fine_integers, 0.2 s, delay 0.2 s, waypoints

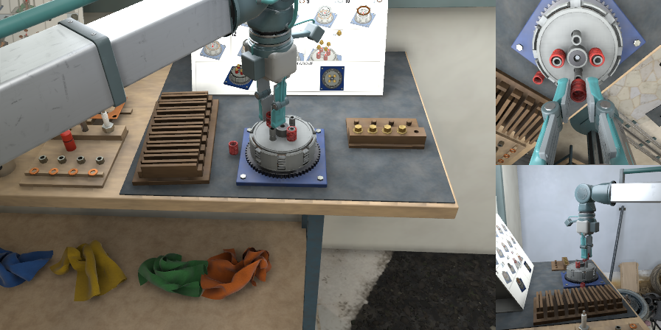R 644 -489 113, 0 0 -100, -71 -71 0, 17. Base. Camera -12 -528 581, 74 10 -66, 9 -99 -5
64389,-48874,11297,-29026,12012,-14,1745,0,0,0

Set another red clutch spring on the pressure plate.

64504,-48979,10420,-29015,12032,-37,1463,-31,-1,3
